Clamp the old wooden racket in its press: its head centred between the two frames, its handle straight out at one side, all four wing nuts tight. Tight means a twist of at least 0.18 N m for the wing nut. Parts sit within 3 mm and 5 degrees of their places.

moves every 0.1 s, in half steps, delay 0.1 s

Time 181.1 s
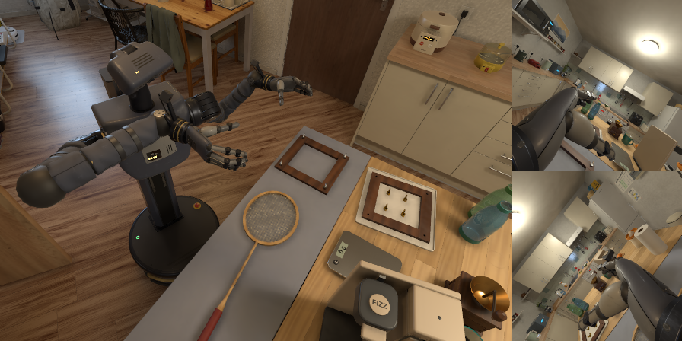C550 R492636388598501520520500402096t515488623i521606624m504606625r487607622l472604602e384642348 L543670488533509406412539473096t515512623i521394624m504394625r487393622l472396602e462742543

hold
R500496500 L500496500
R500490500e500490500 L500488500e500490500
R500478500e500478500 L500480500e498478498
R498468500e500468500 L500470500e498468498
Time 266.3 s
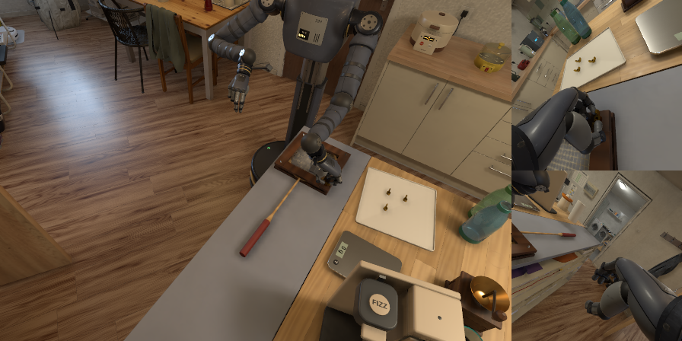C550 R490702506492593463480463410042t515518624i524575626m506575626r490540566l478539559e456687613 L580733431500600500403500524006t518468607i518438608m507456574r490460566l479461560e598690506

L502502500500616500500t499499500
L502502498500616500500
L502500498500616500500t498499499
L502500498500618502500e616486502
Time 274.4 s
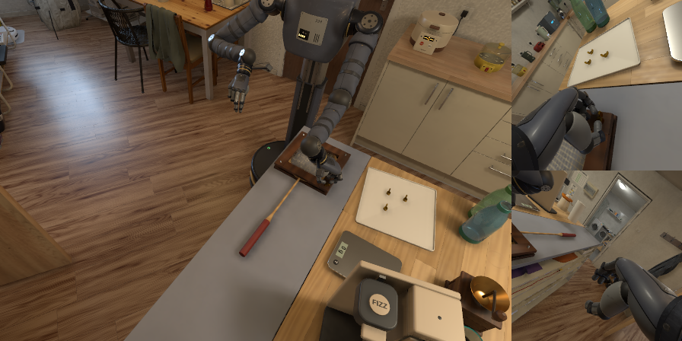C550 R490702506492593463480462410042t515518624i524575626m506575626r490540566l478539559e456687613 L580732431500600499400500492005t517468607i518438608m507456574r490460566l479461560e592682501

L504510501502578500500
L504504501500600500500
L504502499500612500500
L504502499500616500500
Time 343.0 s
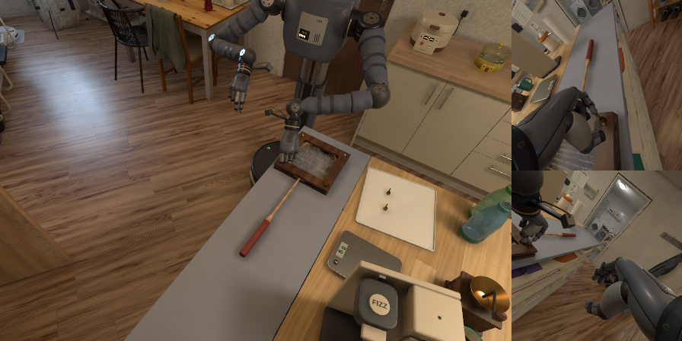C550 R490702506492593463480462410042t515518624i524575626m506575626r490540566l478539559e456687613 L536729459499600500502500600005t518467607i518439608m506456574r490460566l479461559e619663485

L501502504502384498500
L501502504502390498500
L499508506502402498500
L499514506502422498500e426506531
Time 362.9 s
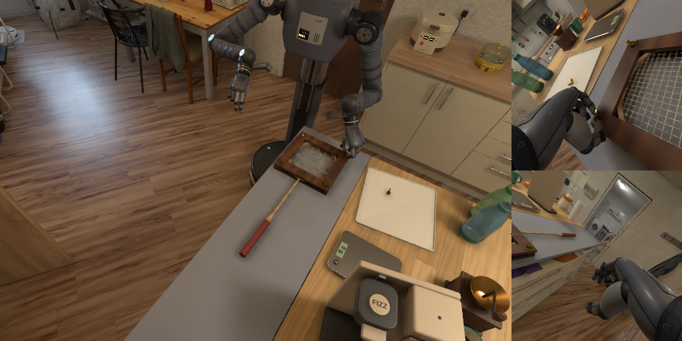C550 R490702507492593463480462410042t515518624i524575626m506575626r490540566l478539559e456687613 L609733474501600500475500597005t518468607i518439608m506456574r490460566l479461559e654708556

L499500496500614502500
L500500498501610504500
L500498498501602504500
L498498498500594502500
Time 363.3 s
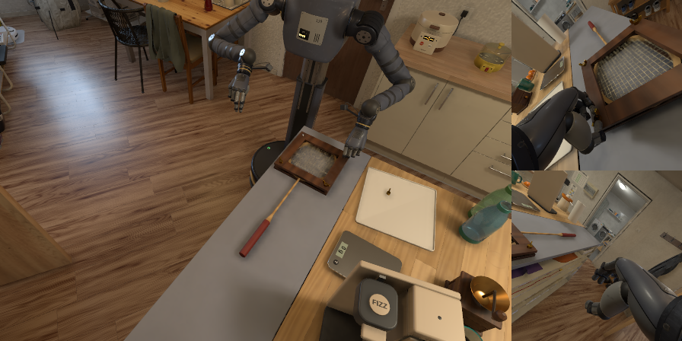C550 R490702506492593463480462410042t515518624i524575626m506575626r490540566l478539559e456687613 L609733474501600500556499583006t518468607i518438608m506456574r490460566l479461559e682686548

L499498496498588502500t499500499e524416427
L499498496501584504500
L498498498500586502500e477500451
L498498498500594502500
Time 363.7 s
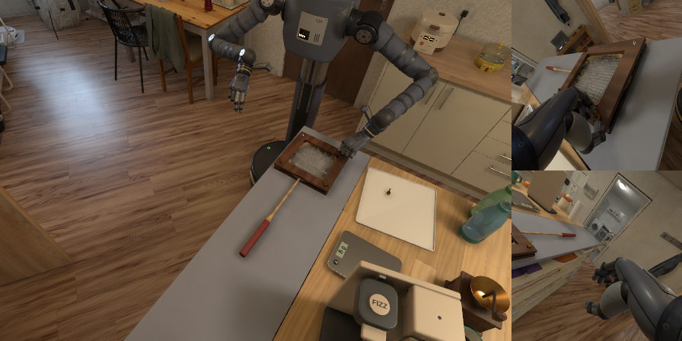C550 R490702506492593463480462410042t515518624i524575626m506575626r490540566l478539559e456687613 L609734474501600500596499529006t518468606i518438608m506456574r490460566l479461559e688668531

L498498500500602502500i500501499
L496498501500610502500
L496498503502612502500
L496498503502606500500
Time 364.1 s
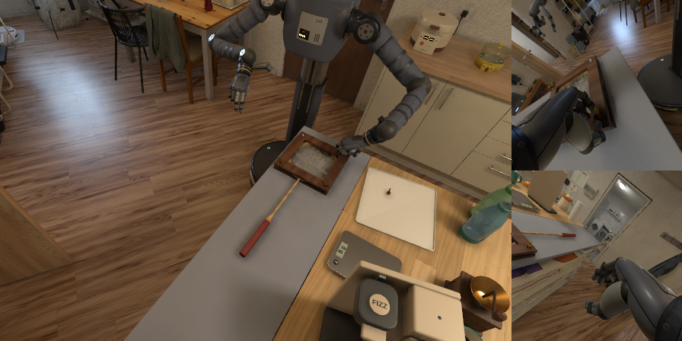C550 R490702506492593463480462410042t515518624i524575626m506575626r490540566l478539559e456687613 L608733474500600499589499454006t517468606i518437608m506456574r490460566l479461559e677675520

L498498502500592500500t499499501
L500498502500572500500
L500496502
L500494502502482498500e513492502
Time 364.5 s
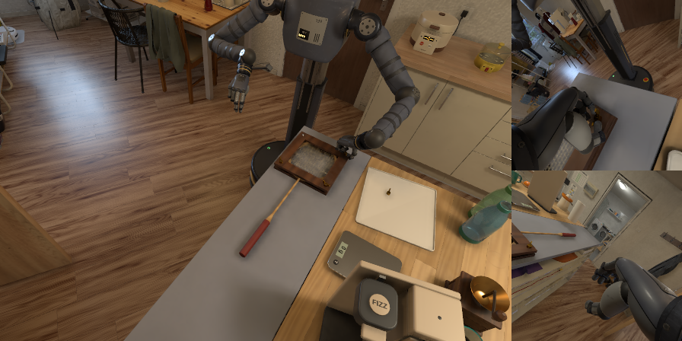C550 R490702506492593463480462410042t515518624i524575626m506575626r490540566l478539559e456687613 L608733474499600500538500408006t517468607i518438608m506456574r490460566l479461559e664678509

L502492500500442498500
L502488500500416500500t500499499
L502486500500400500500t501500499e567484559
L502486498498390500500
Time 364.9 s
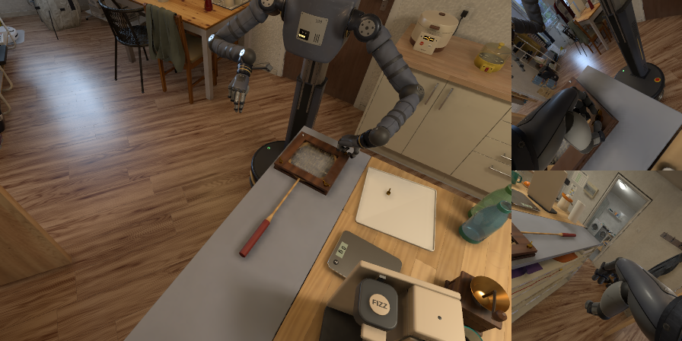C550 R490702506492593463480463410042t515518624i524575626m506575626r490540566l478539559e456687613 L608732474500600500568500427005t517467607i518439607m506456574r490460566l479461559e671676513

L502488498498386500500
L504490499498392502500
L500494500498400502500e545472559
L496498501498404502500e512546581
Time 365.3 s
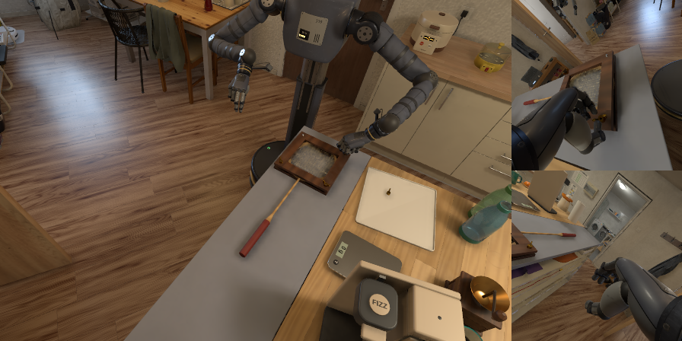C550 R490702506492593463480462410042t515518624i524575626m506575626r490540566l478539559e456687613 L609729474501600500600499501005t517467606i518439607m506456574r490460566l479461559e686666526

L500500500498404502500e483598598
L504500501500398500500e462606594
L504498501500392498500
L502498500498388498500e412612564
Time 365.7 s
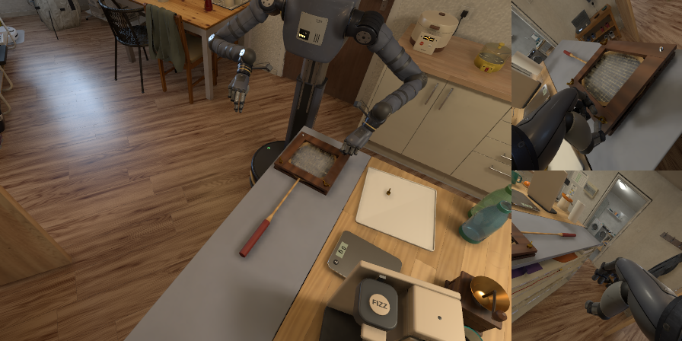C550 R490702506492593463480462410042t515518624i524575626m506575626r490540566l478539559e456687613 L609729474500600501573499568005t517467606i518439607m506456574r490460566l479461559e684682545

L500500500498386498500
L500500500500386498500
L498500500500392498500
L498506502500404498500
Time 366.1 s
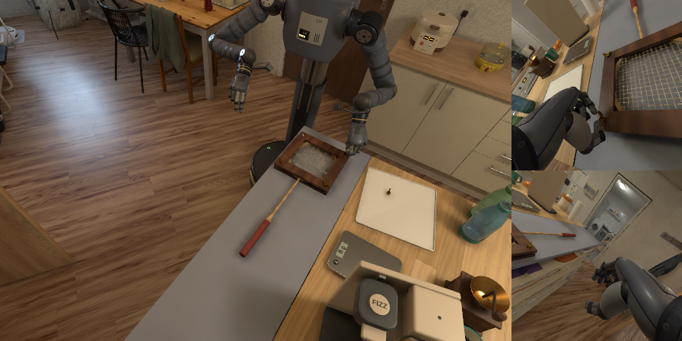C550 R490702507492593463480462410042t515518624i524575626m506575626r490540566l478539559e456687613 L609729474499600500496500600005t517467606i518439607m506456574r490460566l479461559e661705555

L499512504500424498500
L498514502500450498500
L498508500500476498500
hold
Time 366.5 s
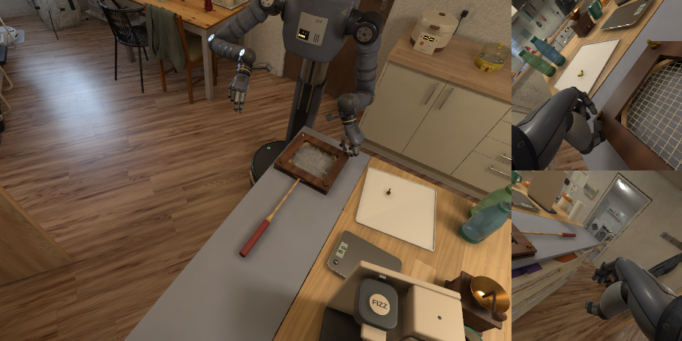C550 R490702506492593463480462410042t515518624i524575626m506575626r490540566l478539559e456687613 L609731475499600500442500582005t517467606i518439607m506456574r490460566l479461559e641713555

hold
L502506500502528500500
L502512500502558500500e577476513
L502508500500584500500e612456511
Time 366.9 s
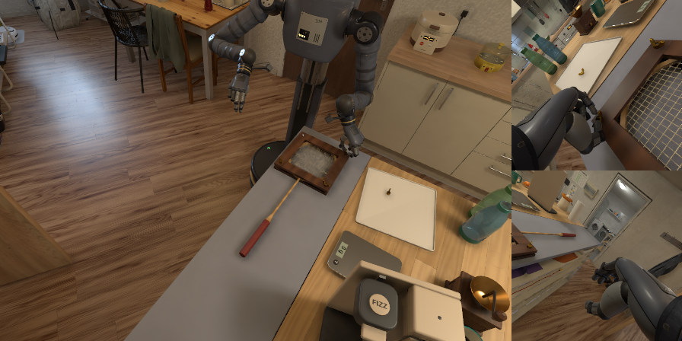C550 R490702506492593463480462410042t515518624i524575626m506575626r490540566l478539559e456687613 L609732475500600500447500585005t517467606i518439607m506456574r490460566l479461559e642713555

L504502497500602500500e631434504
L502500498500612502500
L500500498500616502500
L500500498498610502500
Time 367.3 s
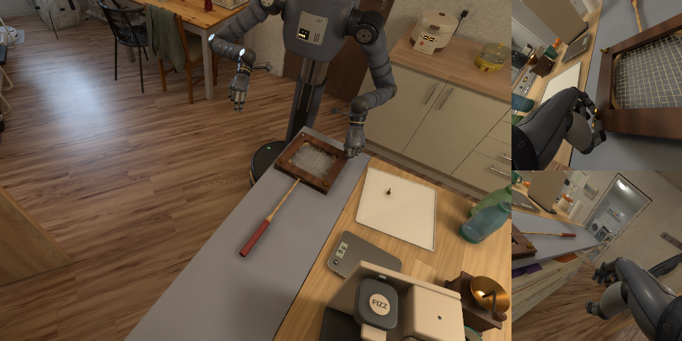C550 R490702507492593463480462410042t515518624i524575626m506575626r490540566l478539559e456687613 L609733474501600501517499599005t519468606i518438607m506456574r490460566l479461559e668700554

L500500498501602504500t498500501
L498500498501596504500i500500501
L498498498500590502500e527410420
L500498498500586502500
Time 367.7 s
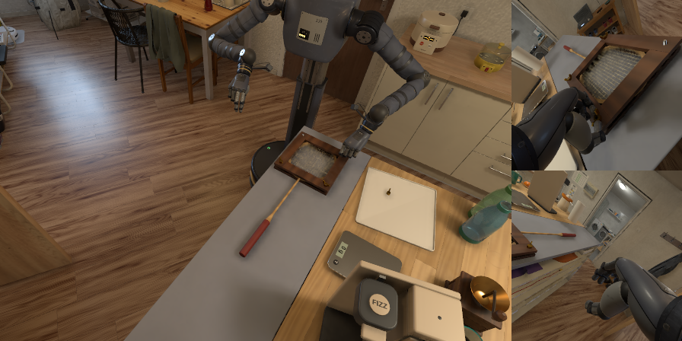C550 R490702506492593463480462410042t515518624i524575626m506575626r490540566l478539559e456687613 L608734474501600500582499557006t517468607i518438608m506456574r490460566l479461559e688673538

L500498498500590502500
L500498498500596502500t499500499i500501499
L498500498500602502500
L496500501500610502500
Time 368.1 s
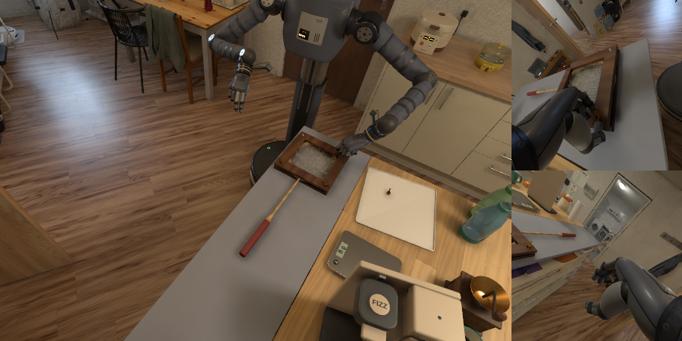C550 R490702507492593463480462410042t515518624i524575626m506575626r490540566l478539559e456687613 L608733474501600500600499492006t517468607i518437609m506456574r490460566l479461559e684670526

L496498503502612502500
L496498503502608500500t500499500i500502499e427518433
L498498502500592500500
L498498502500570500500
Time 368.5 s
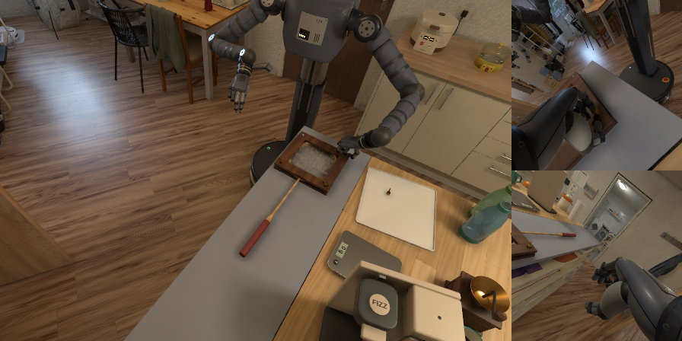C550 R490702506492593463480462410042t515518624i524575626m506575626r490540566l478539559e456687613 L608734474500600500562500421006t517468606i518438608m506456574r490460566l479461559e669677512

L500496502502530500500
L500494500502480500500
L502490500500438498500t500499499
L502488500500412498500
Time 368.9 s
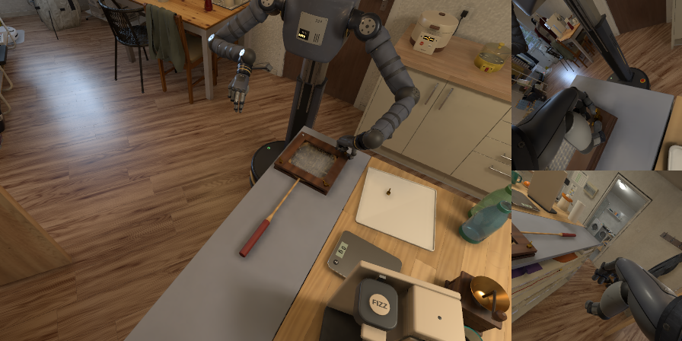C550 R490702506492593463480462410042t515518624i524575626m506575626r490540566l478539559e456687613 L608733474499600500543501410005t517468607i518439608m506456574r490460566l479461559e665677509

L502486500500400500500t501500500i500499500e569480559
L502486498498390502500
L502488498498388502500
L502490500498396500500
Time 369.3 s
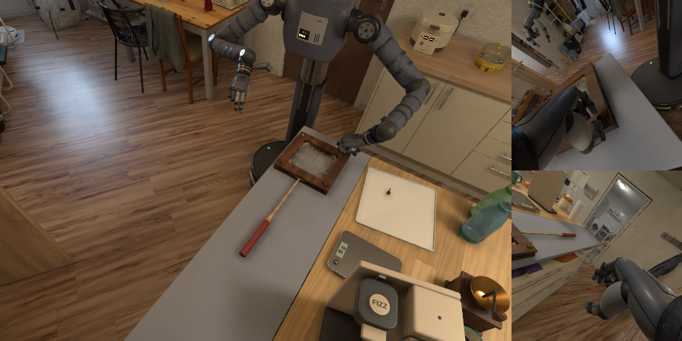C550 R490702506492593463480462410042t515518624i524575626m506575626r490540566l478539559e456687613 L608730474501600500593499462005t518467606i518438607m506456574r490460566l479461559e679672521

L500494500500404500500e544470553
L496498501498408502500e515540576
L500500502498406502500e493578589
L504498501498404500500e474588584
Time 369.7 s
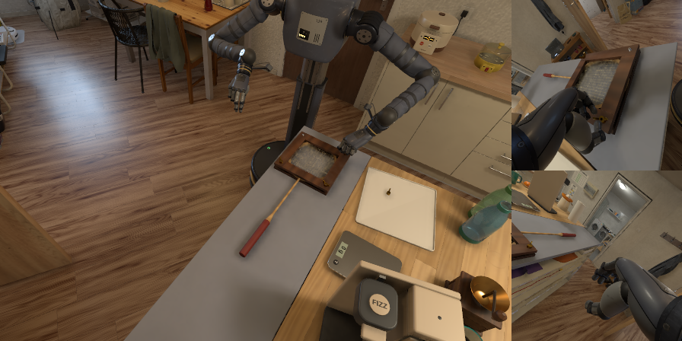C550 R490702506492593463480462410042t515518624i524575626m506575626r490540566l478539559e456687613 L608729474500600500593499536005t518467606i518438607m506456574r490460566l479461559e688669534

L502498502498400500500
L502500500500394498500
L500500500500386498500
L498500500498384498500
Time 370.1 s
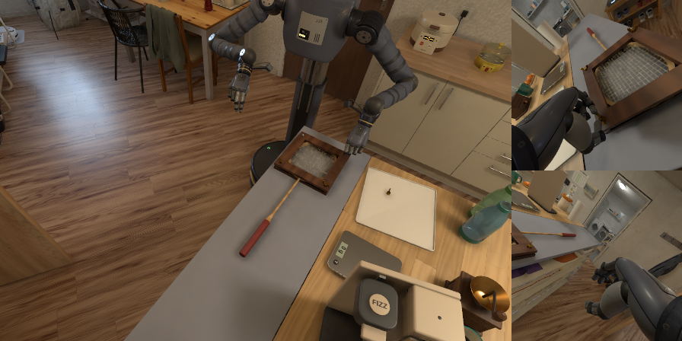C550 R490702507492593463480462410042t515518624i524575626m506575626r490540566l478539559e456687613 L609729474500600501542499591005t518467606i518438607m506456574r490460566l479461559e678690550

L498500502498390498500
L498504502500402498500
L498512502502422498500
L496516503502450498500
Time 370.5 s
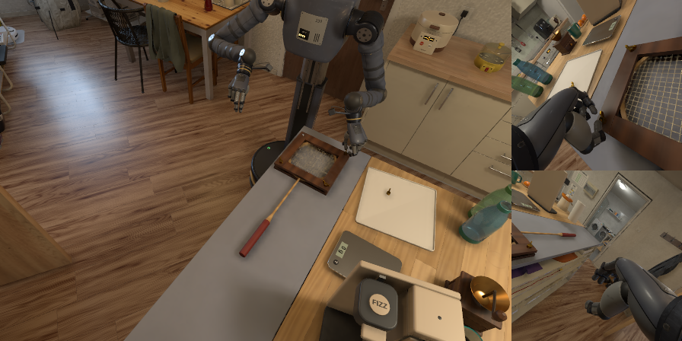C550 R490702506492593463480462410042t515518624i524575626m506575626r490540566l478539559e456687613 L609730474499600500462500593005t518467606i518438607m506456574r490460566l479461559e652709554

L498516500500500498500
L500514498500550498500
L504508499500584500500e611454507
L504502499500604500500t499500500e635428495
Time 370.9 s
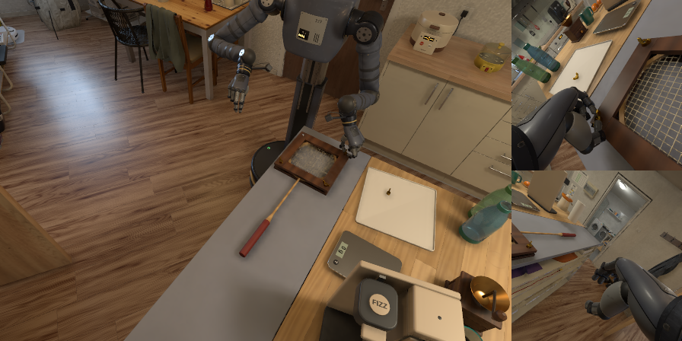C550 R489702506492593463480462410042t515518624i524575626m506575626r490540566l478539559e456687613 L609733474501600500459500591005t518468606i518438607m506456574r490460566l479461559e650710555

L502500498500614500500
L499500496500616502500
L499500496500608502500
L498498498500602502500t498500500
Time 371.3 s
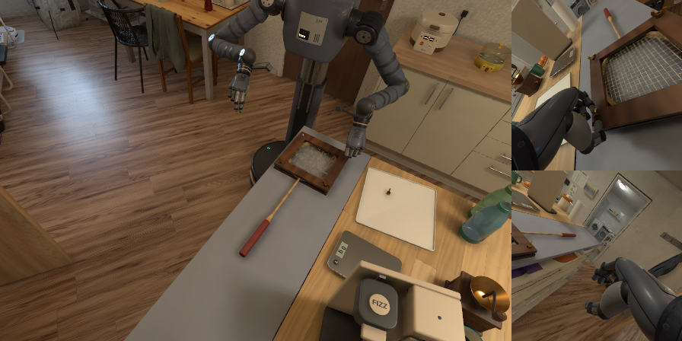C550 R490702507492593463480462410042t515518624i524575626m506575626r490540566l478539559e456687613 L609734474501600500540500592006t518468606i518438608m506456574r490460566l479461559e678691550

L498498498501594504500i500501500e546382415
L499498496501584504500e518418430
L499498496500580502500
L500498498500586500500i500501500e476508457
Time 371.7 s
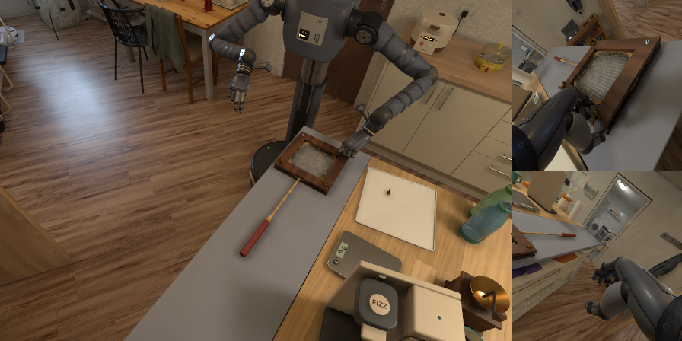C550 R490702506492593463480462410042t515518624i524575626m506575626r490540566l478539559e456687613 L609734474501600500590499543006t517468606i518438608m506456574r490460566l479461559e689667533

L500498498500594502500
L496498499501602504500
L496498501500610502500
L496498503502614500500t499500501
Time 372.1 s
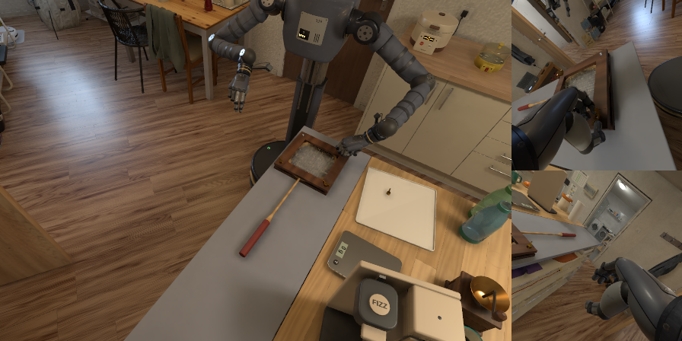C550 R490702506492593463480462410042t515518624i524575626m506575626r490540566l478539559e456687613 L608734474500600499597500475006t517468606i518438608m506456574r490460566l479461559e681672523

L496498503502608500500i500502500e427518433
L498498502500592500500
L498498502500572500500t500499500
L500498502i500502499
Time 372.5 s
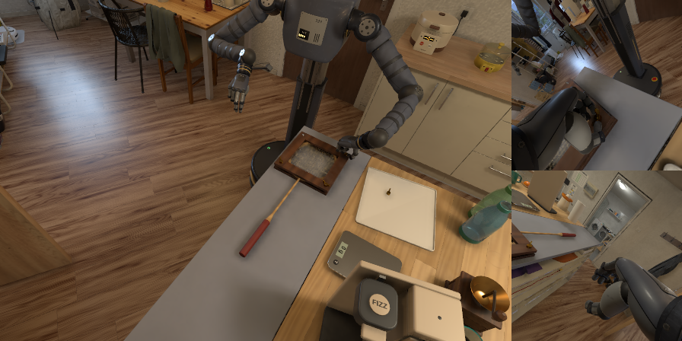C550 R490702506492593463480462410042t515518624i524575626m506575626r490540566l478539559e456687613 L608734474499600500550500413006t517468607i518438609m506456574r490460566l479461559e666677510

L500496500502484498500t501499499
L500492500500442500500
L502488500500416500500i500501499
L504486499500400500500i500499500e569480557
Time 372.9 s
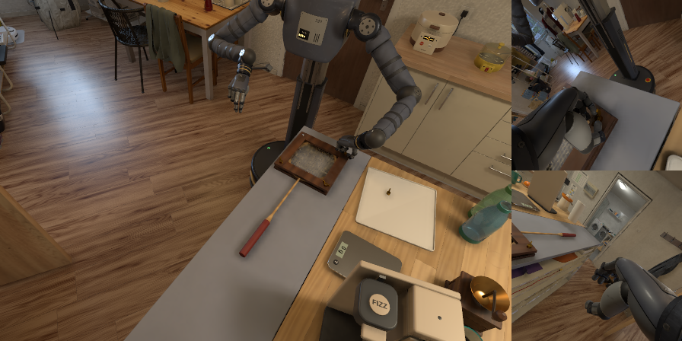C550 R490702506492593463480463410042t515518624i524575626m506575626r490540566l478539559e456687613 L607733474500600500554500416005t517468607i518439608m506456574r490460566l479461559e667677511

L504484497498390500500
L502486498498388500500
L500490498498400502500
L500496500498410502500
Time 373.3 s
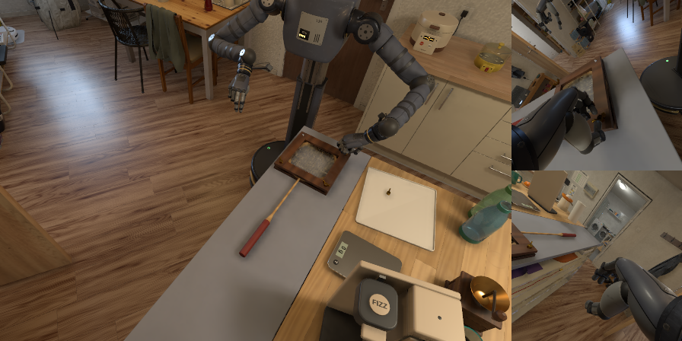C550 R490702506492593463480462410042t515518624i524575626m506575626r490540566l478539559e456687613 L609730474501600500598499480005t518467606i518439608m506456574r490460566l479461559e683669523

L500498500500416502500e533470539
L496496501500418502500e511538561
L498498502498418500500e493580576
L502500502498410500500e473600580
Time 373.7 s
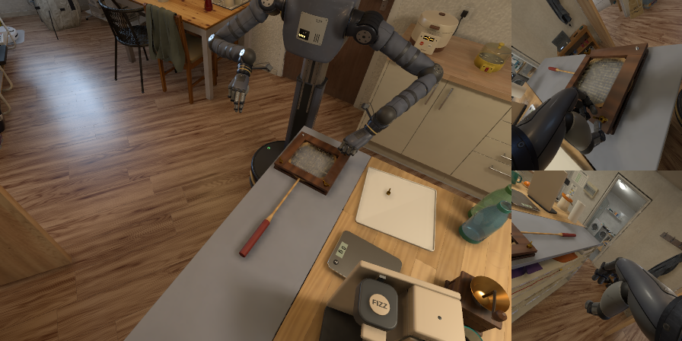C550 R490702506492593463480462410042t515518624i524575626m506575626r490540566l478539559e456687613 L608729474500600501590499544005t518467606i518439608m506456574r490460566l479461559e690666533

L502500502498400500500
L502498500498392498500
L500498498500386498500
L498500500500388498500
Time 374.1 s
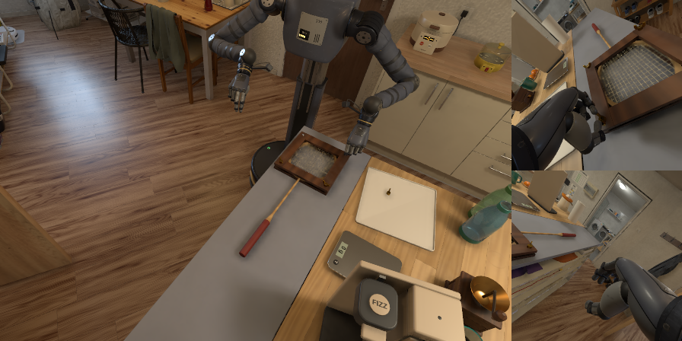C550 R490702507492593463480462410042t515518624i524575626m506575626r490540566l478539559e456687613 L609729474500600500536500593005t518467606i518439608m506456574r490460566l479461559e679690549

L498502502500394498500
L496506503500408498500
L496512503502428498500
L496514503502452498500
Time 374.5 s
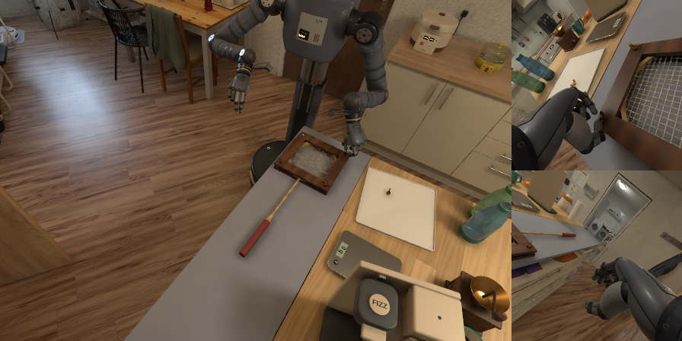C550 R490702506492593463480462410042t515518624i524575626m506575626r490540566l478539559e456687613 L609730474499600499458500591005t518467606i518439608m506456574r490460566l479461559e653709552

hold
L500502500500496498500
hold
hold
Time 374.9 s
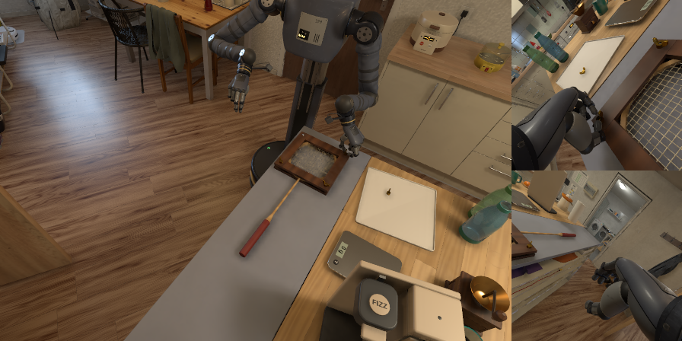C550 R490702506492593463480462410042t515518624i524575626m506575626r490540566l478539559e456687613 L609732475500600500440500580005t518467606i518439608m506456574r490460566l479461559e645712551

L500506500500528500500
L500512498500558500500
L502508498500584500500e607448510
L504502499500602500500e632420497
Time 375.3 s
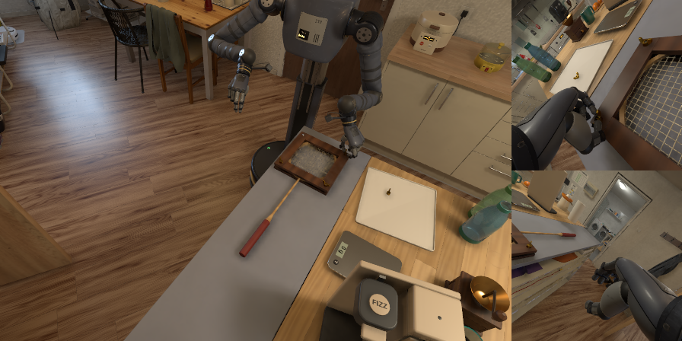C550 R489702506492593463480462410042t515518624i524575626m506575626r490540566l478539559e456687613 L609733474501600500458501591005t518468606i518439608m506456574r490460566l479461559e652709553

L504502497502612502500
L500502498502616502500
L498498498500608502500t498500500
L498498498501598504500
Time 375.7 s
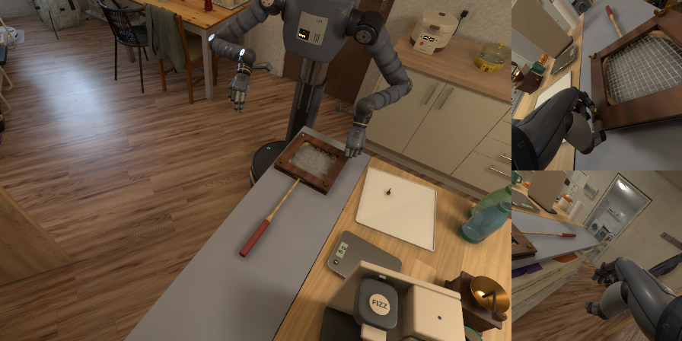C550 R490702507492593463480462410042t515518624i524575626m506575626r490540566l478539559e456687613 L609734474501600501538499592005t519468606i518438608m506456574r490460566l479461559e680688548

L498498498501590504500
L500498498498580502500
L501498496498574502500
L501498496500576502500
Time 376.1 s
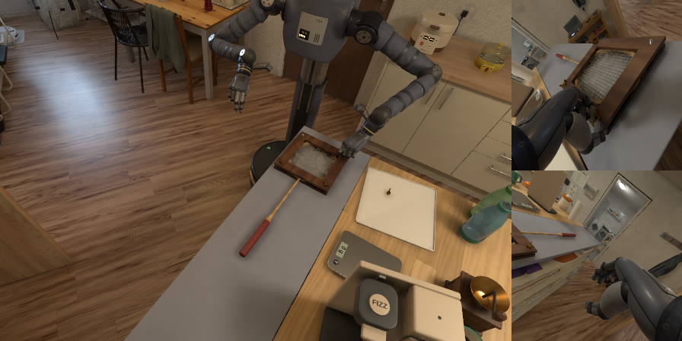C550 R490702506492593463480462410042t515518624i524575626m506575626r490540566l478539559e456687613 L609734474501600500588499547006t517468606i518438608m506456574r490460566l479461559e690663531

L500498498500584502500
L496500501500592502500i500501499
L496500501502604502500t499500500
L496498503502612500500
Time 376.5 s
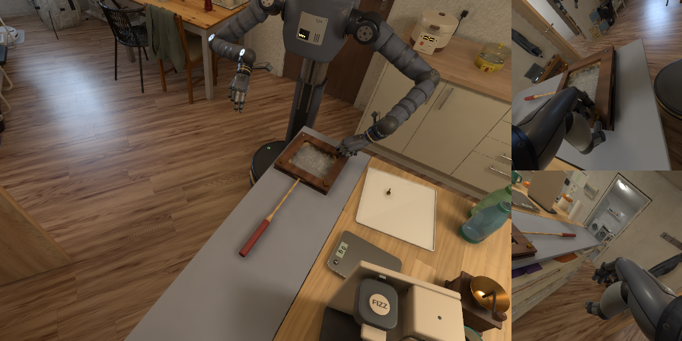C550 R490702506492593463480462410042t515518624i524575626m506575626r490540566l478539559e456687613 L608734474500600499599500486006t517468606i518438608m506456574r490460566l479461559e684668523

L494498503500610500500
L496498503500602500500e431518441
L498498502502584500500t500499500
L500498502502562498500i500501500
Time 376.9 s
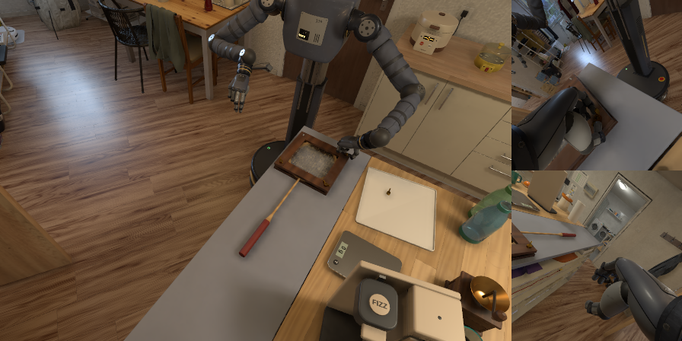C550 R490702506492593463480462410042t515518624i524575626m506575626r490540566l478539559e456687613 L608734474499600500557500418007t517469607i518438608m506456574r490460566l479461559e668676511

L500498502500514498500
L500494500500464498500
L502490500500424500500e549494538
L504486499498400500500
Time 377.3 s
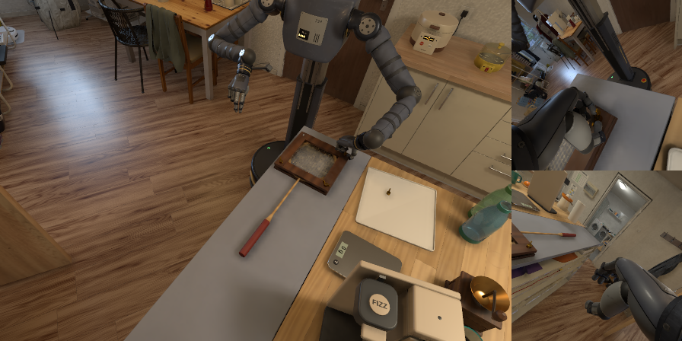C550 R490702506492593463480463410042t515518624i524575626m506575626r490540566l478539559e456687613 L608733474500600500546500411006t517468607i518439608m506456574r490460566l479461559e666676509

L504486499500388500500
L502486498500386500500
L502488498498396502500
L502494500498412502500
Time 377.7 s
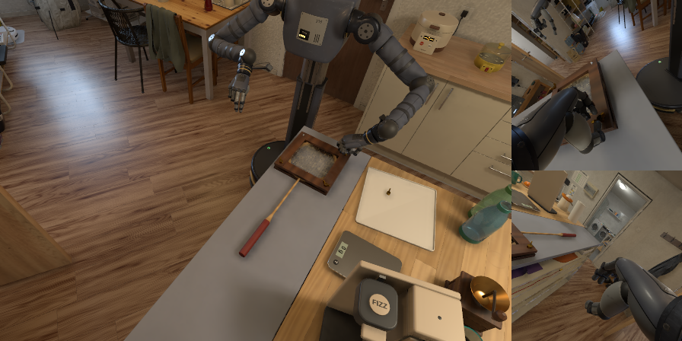C550 R490702506492593463480462410042t515518624i524575626m506575626r490540566l478539559e456687613 L608730474501600500596499472005t517468607i518439608m506456574r490460566l479461559e682669521

L502498500498420500500i500499500
L498498500498424500500e525470528
L494498503500426502500e510544557
L499500504500424502500t501500500e495590576
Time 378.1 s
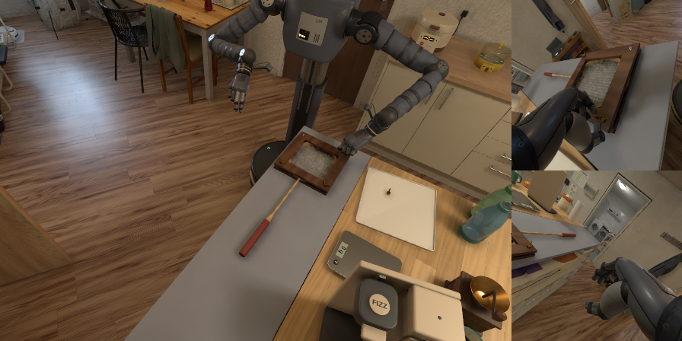C550 R490702506492593463480462410042t515518624i524575626m506575626r490540566l478539559e456687613 L609730473501600500594499535005t517467607i518438608m506456574r490460566l479461559e690657527

L504500501498416500500e476610581
L504500499498406498500
L502500500500396498500
L500498500500388498500
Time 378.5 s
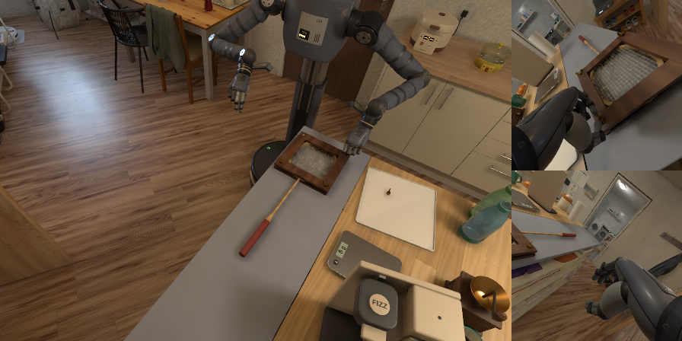C550 R490702507492593463480462410042t515518624i524575626m506575626r490540566l478539559e456687613 L609730474499600500554500584005t518467607i518438608m506456574r490460566l479461559e685680544

L500500502500388498500
L498502502500394498500
L496508503502408498500
L496514503502428498500
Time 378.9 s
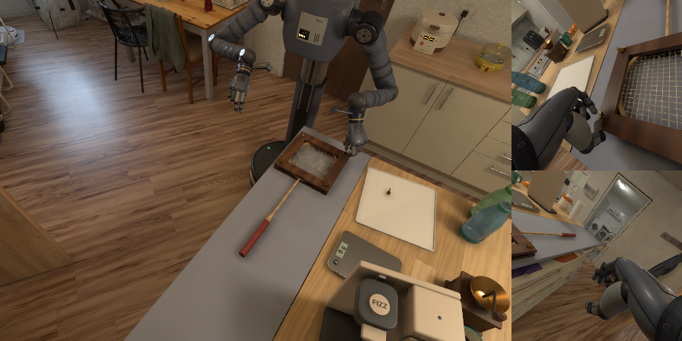C550 R490702506492593463480462410042t515518624i524575626m506575626r490540566l478539559e456687613 L610730474499600499474500597005t518467607i518438608m506456574r490460566l479461559e662704551

L498518502502464498500
L498516500502516498500
L500512500500562498500e579464509
L504506499500592500500e616434504
